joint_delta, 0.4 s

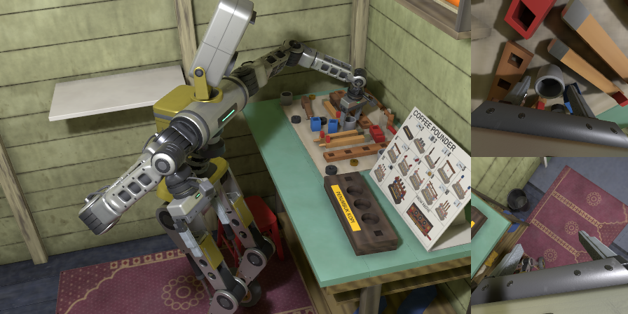R joints 145 98 -102 112 -87 108 -165, 336 -471 362, 42 0 -91, 0 -100 0, 110. L joints 102 85 -129 68 -86 73 -44, 307 639 56, -15 8 -99, -46 -89 0, 73. Torso joints 404. Base. Camera 854 -1163 1162, -44 70 -57, 87 49 -7

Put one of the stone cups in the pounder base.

L500501501501500500500460
